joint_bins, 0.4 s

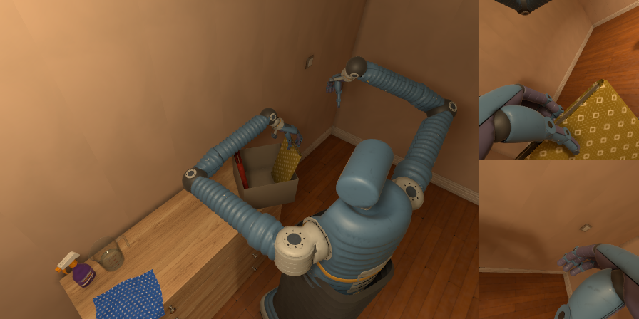R joints 116 66 -79 121 -99 103 -110, 569 -364 545, 0 0 -100, 94 -34 -1, 116, tips 15 -27 139, 23 111 142, 6 111 142, -11 112 137. L joints 83 23 -76 102 114 -66 -33, 572 -143 303, -12 -11 -99, 31 94 -14, 25, tips 15 -26 145, 22 -67 144, 5 -65 143, -11 -65 140. Torso joints 468. Camera -313 597 1335, 64 -31 -71, -45 -89 -2

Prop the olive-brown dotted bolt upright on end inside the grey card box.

128 128 128 128 128 128 128 255 128 128 128 128 128 128 128 128 128 128 128 128 131 126 130 127 130 126 130 114 128 143 128 128 118 127 128 117 127 128 120 126 128
